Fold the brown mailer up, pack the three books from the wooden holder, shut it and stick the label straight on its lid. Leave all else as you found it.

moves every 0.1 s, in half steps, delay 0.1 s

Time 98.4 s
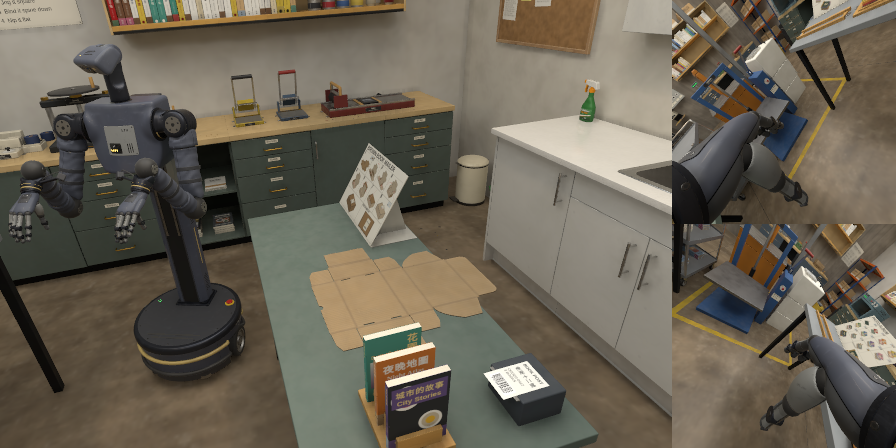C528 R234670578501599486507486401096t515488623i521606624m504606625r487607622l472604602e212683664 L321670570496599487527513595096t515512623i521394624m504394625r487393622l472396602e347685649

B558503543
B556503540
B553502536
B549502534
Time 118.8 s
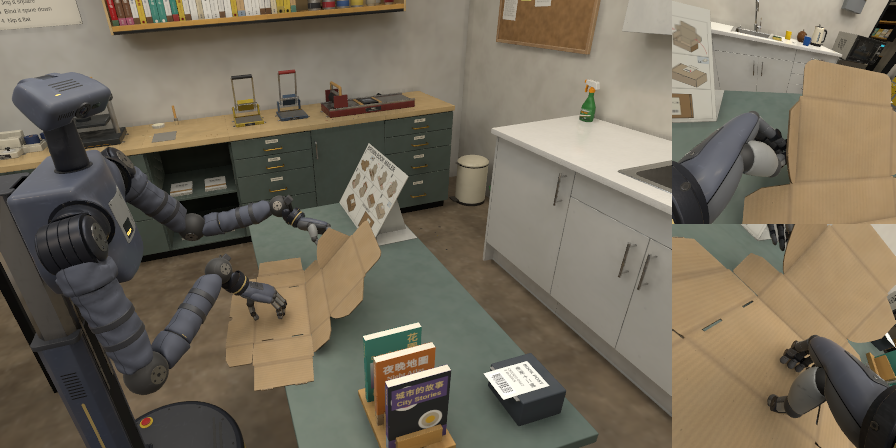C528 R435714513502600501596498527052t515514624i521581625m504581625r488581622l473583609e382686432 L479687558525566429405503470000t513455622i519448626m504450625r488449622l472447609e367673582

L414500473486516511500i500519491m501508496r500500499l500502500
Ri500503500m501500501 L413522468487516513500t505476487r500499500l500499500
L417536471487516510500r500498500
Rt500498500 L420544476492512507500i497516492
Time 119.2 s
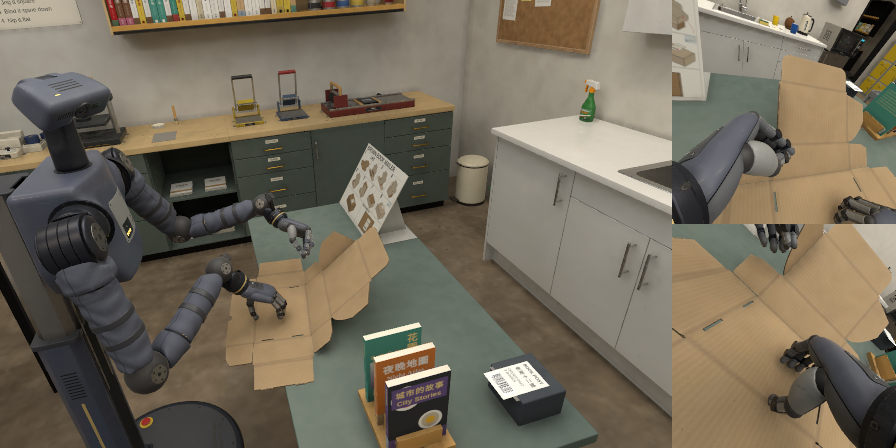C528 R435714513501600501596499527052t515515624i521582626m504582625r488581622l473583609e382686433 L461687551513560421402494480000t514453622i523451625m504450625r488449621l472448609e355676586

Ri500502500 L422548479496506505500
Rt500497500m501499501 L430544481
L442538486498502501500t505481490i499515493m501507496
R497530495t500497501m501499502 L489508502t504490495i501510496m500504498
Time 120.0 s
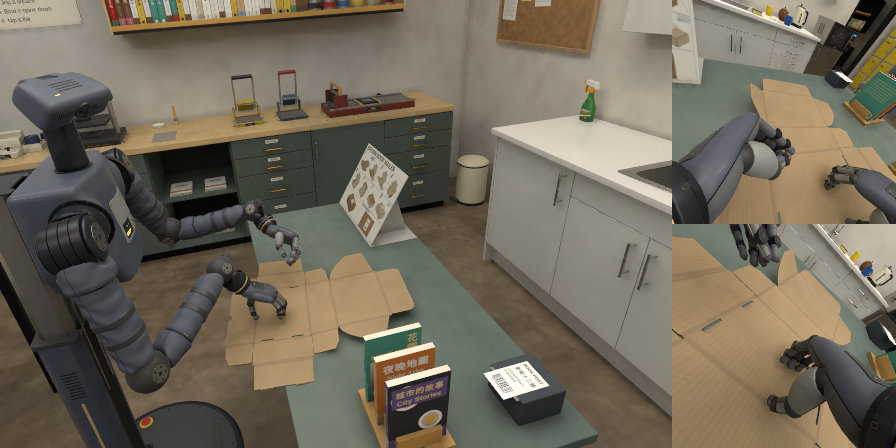C528 R436714513500600500596500527053t515513624i521581625m504580625r488581622l473583609e383686433 L454690552509559420402492483000t514456622i523449626m503450625r488449622l472447609e345678587

L584466559510488494500
L569476575509488492500m501500500
L545486590508490493500i500501500
Ri500500501 L512490602
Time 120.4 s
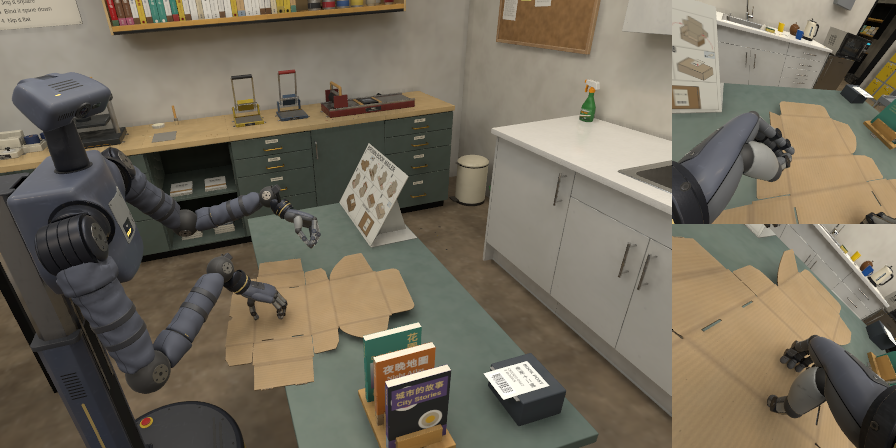C528 R436714513500600501596500527053t515513624i521581625m504580625r488581622l473583609e383686433 L469683566518563425403498475000t514458622i522449625m503450625r488449622l472447609e359672590

Rm501500502 L487490606t501500501
Rt499498500i500499500 L483494576m500501500
L494500532
L502502503t501499500
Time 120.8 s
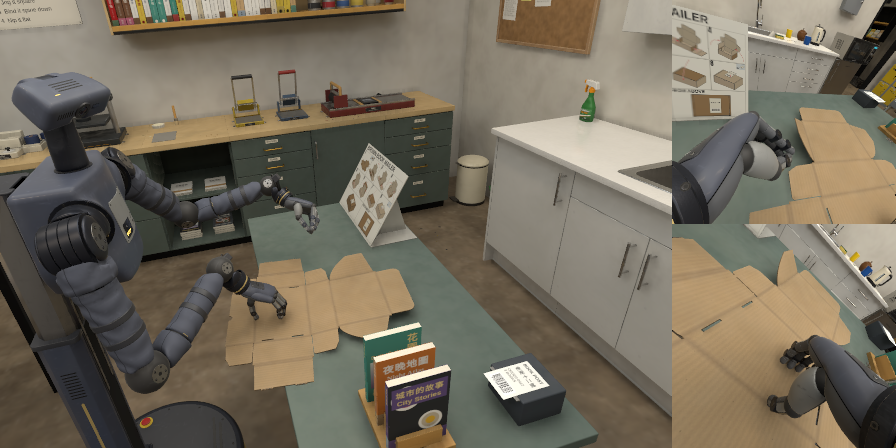C528 R435714513501600501596499527053t515513624i521581626m504580625r488581622l473583609e383686433 L467681584520564426404500474000t514458622i522449626m504450625r488449622l472447609e358668597

hold
hold
Li499502499
Ri499499500 L503504501
L505506501
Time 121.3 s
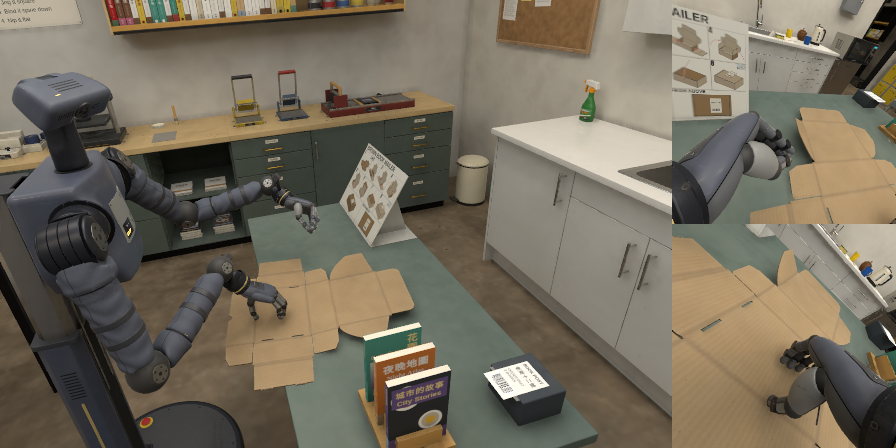C528 R436714513500600500596500527053t515513624i521581625m504580625r488581622l473583609e383686433 L467681584520564426404500474000t514458622i522449626m504450625r488449622l472447609e358668597

Ri500498500
Rt499499500i500498500m500501501
hold
hold
Rt499499501 L502512496514506496500
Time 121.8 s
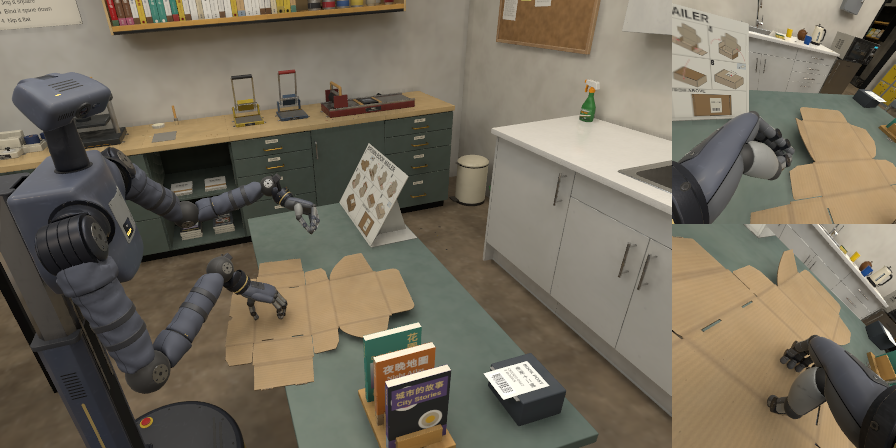C528 R436714513500600501596500527053t515513624i521581625m504580625r488581622l473583609e383686433 L468681584520564426404499474000t514458622i522449626m504450625r488449622l472447609e359668597

L500522493528512492500
Rm501501502 L499526491534514491500
Rt499499500 L499526491535516493500
Ri501497500m501502502 L499526491535516493500
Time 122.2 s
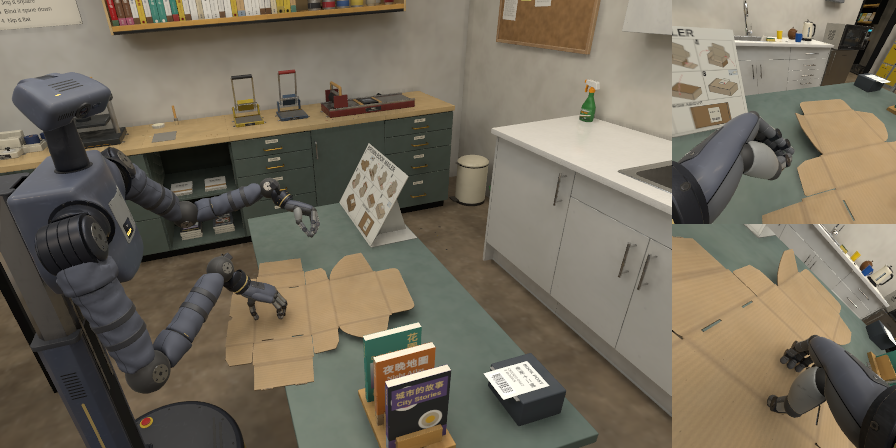C528 R436714513500600501596500527052t515513625i521581625m504580625r488581622l473583609e383686433 L467686583518577438402509483000t514458622i522449626m504450625r488449622l472447609e358668597

L499526491534514491500
L498526489534514491500
Ri500497500 L498526489533514492500
L498526489533514492500
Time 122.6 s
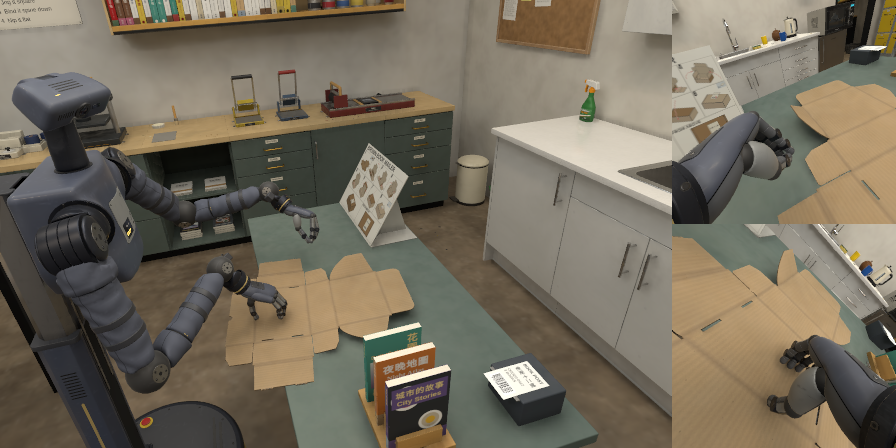C528 R436714513500600500596500527052t515513624i521581625m504580625r488581622l473583609e383686433 L466691581517589458402518497000t514458622i522449626m504450625r488449622l472447609e357668598

Rt498500500 L498528489534516491500
Rm500502501 L498528489534516491500
Ri500497500 L497530490534514491500
L497534490532514490500
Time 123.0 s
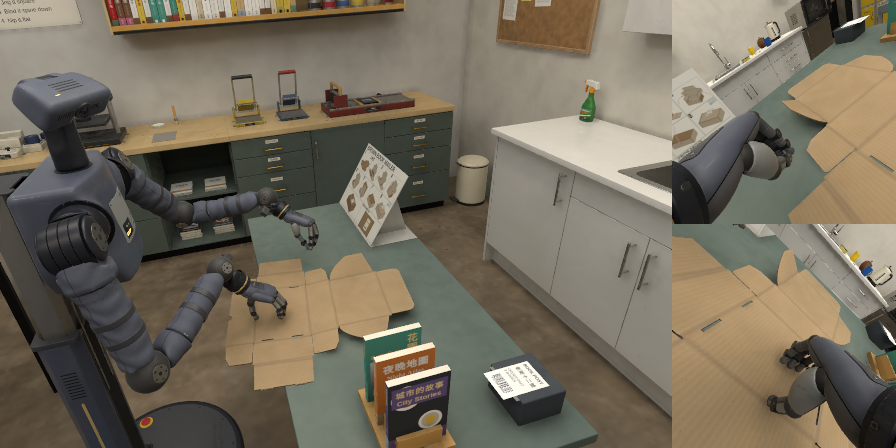C528 R435714513500600500596500527052t515513624i521581625m504580625r488581622l473583609e383686433 L465697580520596479404523514000t514458622i522449626m504450625r488449622l472447609e355668598

Rm500502502 L498544492528514492500
L498564497517508497500
L495578499506502499500
Ri500496500 L485560498
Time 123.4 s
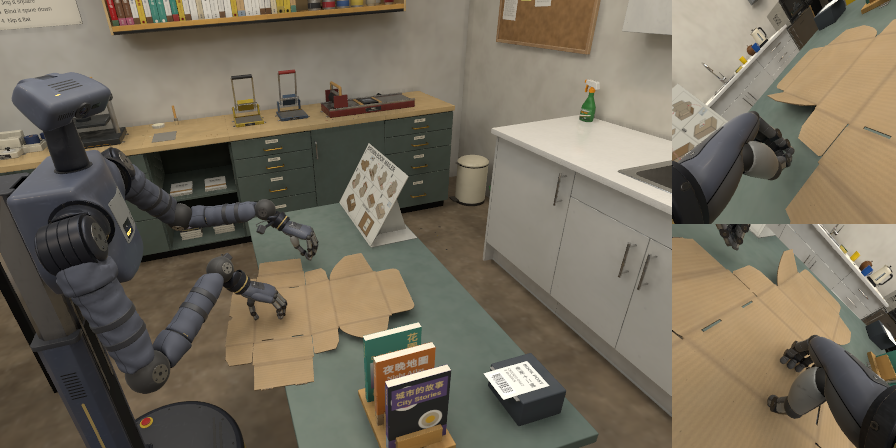C528 R435714513500600501596500527052t515513624i521581625m504580625r488581622l473583609e383686433 L464708579523597494406524525000t514458622i522449626m504450625r488449622l472447609e353670597

L475534497
R495530491496492505500 L472514500500494500500
R495532491496488505500 L473506505500490500500
R496532489497486507500 L471504506498486501500t501497499i500503499m500502499
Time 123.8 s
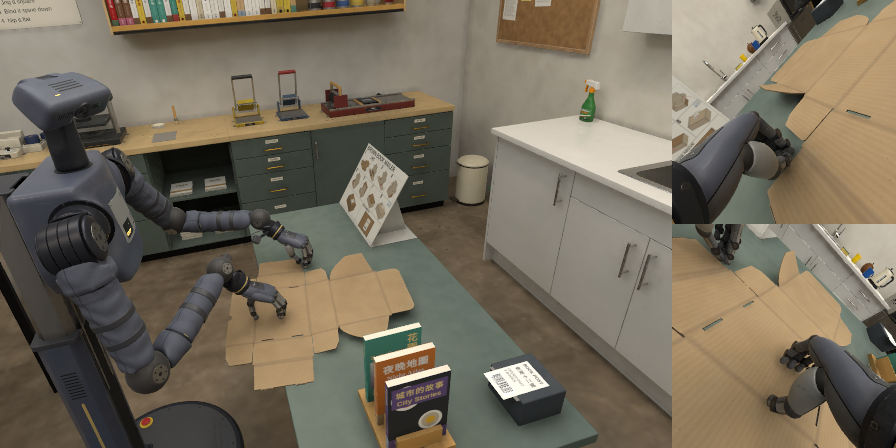C528 R435714513500600500596500530052t516513624i521580625m504580625r488581622l473583609e383686433 L459714579524597495406525522000t514456622i522449626m504450625r488449622l472447609e347672596

R497532488497484507500 L471506506499486503500t501496499i499505499
R497532488496484505500t496501500m501504502 L471506506501486502500t503486494i499511496m501506497
R500532488496486505500t494501500 L473506505501488502500t504477487i498518492m501509495
R498532489496490505500i501498500 L485508502
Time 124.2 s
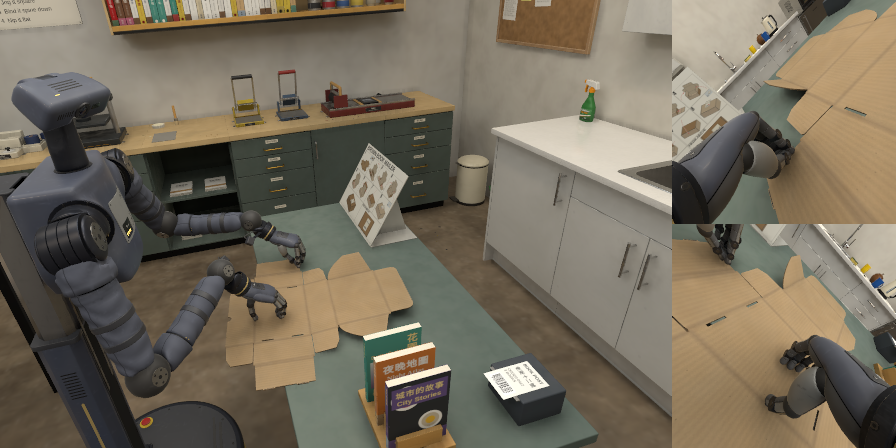C528 R435714512500600501592500538052t519512624i521579625m504579625r488581622l473583609e384685429 L452714580525597497404525513000t514453621i523449626m503449626r488449622l472447609e340675594

Rt492502500m501506502 L498502501t505478488i499519491m502511494r500504500l501504500
L513470506499498503500i503519492
Rt491502500m500507502 L527436510495498503500
Ri500499500 L533434513485494502500t507477489i501517492m500510494r500497500l500498500
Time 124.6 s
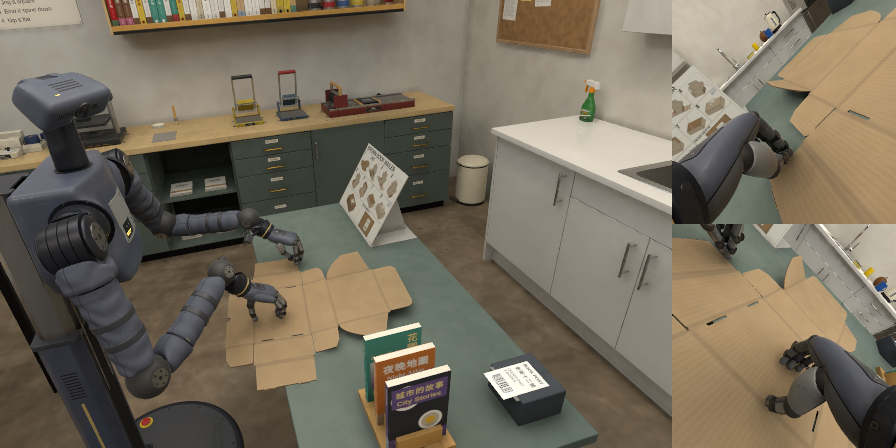C528 R435714512500600501591500540051t517512625i521579625m504578625r488581622l473583609e385684428 L452709581524597497404524510000t512453621i519450625m505448626r487453622l473450609e338675594

Rt491502500m500508502 L532458514473490502500l500497500
L532478514469488502500
Rt491502499i500499500m500508502 L530484515467488503500t505485493i500512495m501508496e524502493
Rm500509502 L529486513467488503500t504493496i501507497m501506497
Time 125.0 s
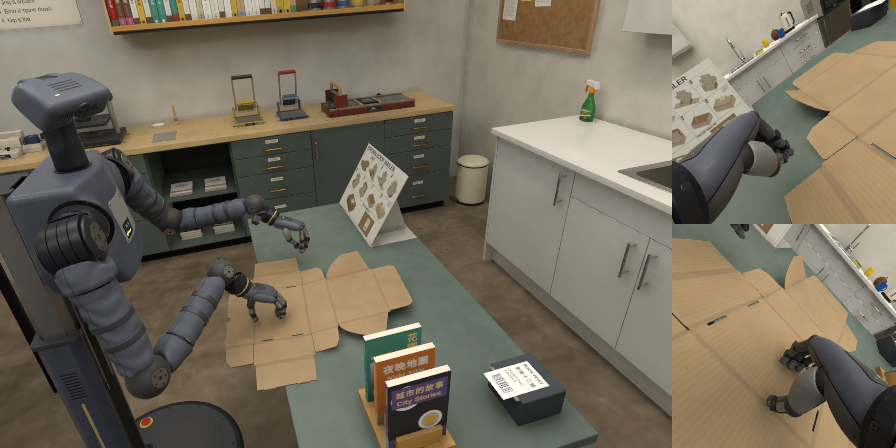C528 R435714512500600501591500540051t515513625i521580625m504579625r488581622l473583609e385684428 L458700583524595481403524499000t512451621i520451625m503448626r487449622l473448609e344673596

Rt492502499 L529486513467486503500t503502500i500502500m500503499
L530488515469486502500t501506501i499499500m500502499
L527490514471488501500i499499500
Ri501499501m501509502 L518494510479494501500
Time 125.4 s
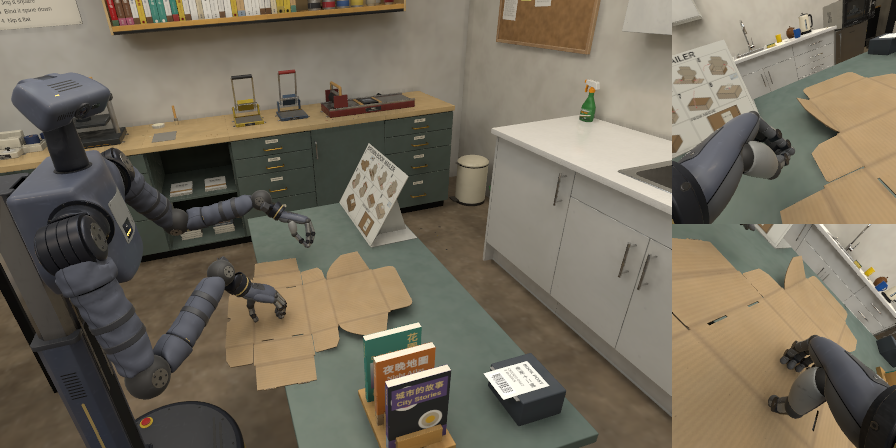C528 R435714512500600501591500540051t514514624i521580625m504579625r488581622l473583609e385685428 L463697585525589461403520484000t513455621i523450625m503448626r487449622l473448609e350673594

Rt495502500m501510502
hold
Rm500509502 L504504500
Rt496501500
hold
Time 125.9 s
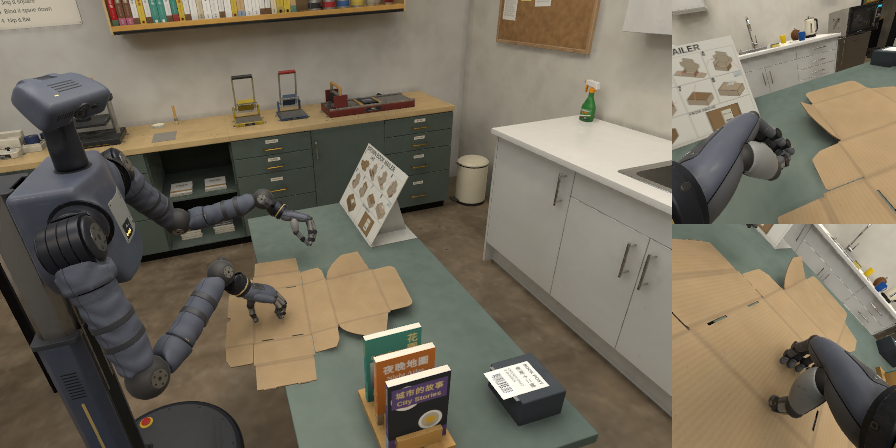C528 R435714512500600501591500541052t513514624i521580626m505581625r488581622l473583609e385685428 L464696585526586456404519482000t513455621i522450625m504449626r487449622l473448609e351673594

Rt497501500
L507504500
Rt498501500m499507502
hold
Lm500502499
Rt499500500i501500500
R501528495t499500499 L503508498507502500500
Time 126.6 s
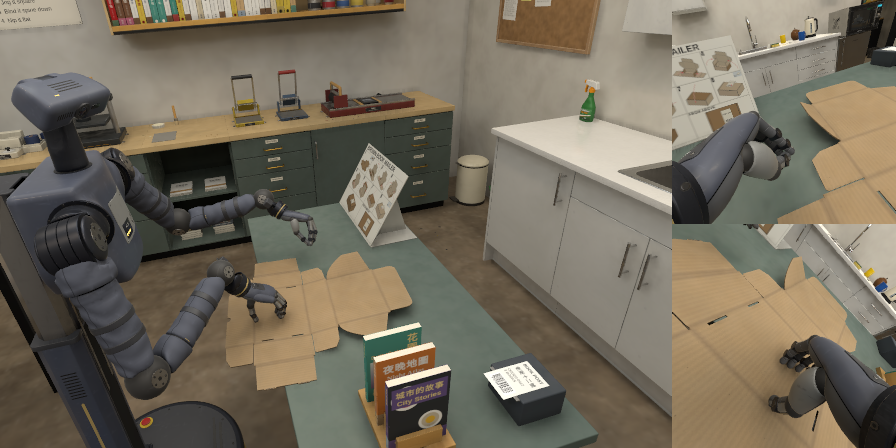C528 R435714512500600501591500541052t513514624i521580626m504581625r488581622l473583609e385685428 L465696585526586456404519482000t513455621i522450625m503449626r487449622l473448609e352673594

R501522495498500504500i501500499 L501512490518510499500
R502516496t500500499 L499516487527516498500
R502510499498500504500t500501500m498507502 L498518485531518498500
R502508499499500503500t501500500i499500500 L496516486530518496500
